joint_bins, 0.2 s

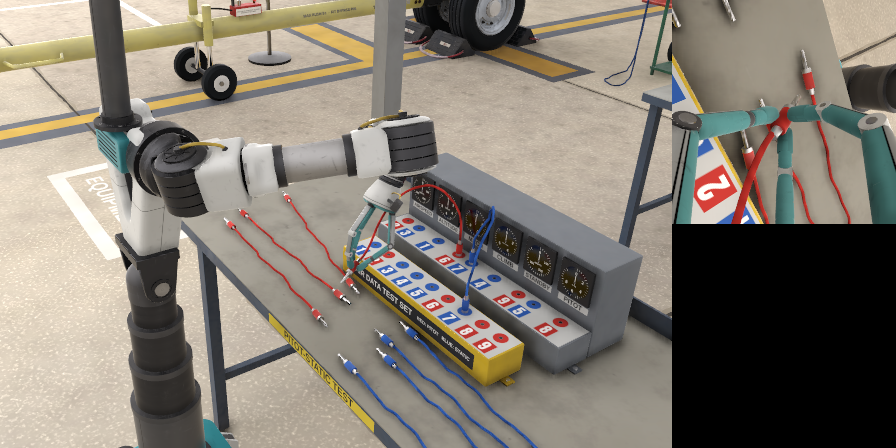R joints 104 35 -116 105 121 -86 -69, 430 -157 107, -49 -5 -87, -57 78 27, 11, tips 0 -12 198, 10 5 198, -10 7 199. Torso joints 381. Base. Camera -408 -1311 1020, 49 72 -49, 83 -56 1

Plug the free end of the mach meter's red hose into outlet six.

139 154 126 138 110 129 110 0 128 128 128 128 128 128 128 128 128 127 128 128 128
